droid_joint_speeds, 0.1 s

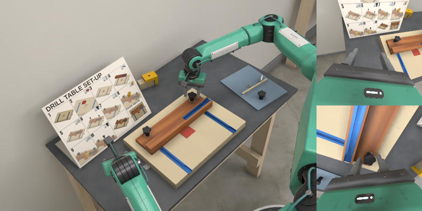R joints 82 53 -89 99 -96 85 -51, 597 -307 915, 0 -1 -100, 99 14 0, 47. L joints 49 36 -34 98 -116 71 -9, 718 185 1019, 53 -52 -67, -71 -70 -2, 70. Torso joints 632. Base. Camera 251 758 2013, 31 -62 -72, -93 -37 -7

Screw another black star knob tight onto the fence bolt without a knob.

[0.00, 0.02, 0.00, 0.01, 0.01, -0.01, -2.20, 0.57, 0.00, 0.00, 0.00, 0.00, 0.00, 0.00, 0.00, 0.37, 0.000, 0.000, 0.000, 0.00]
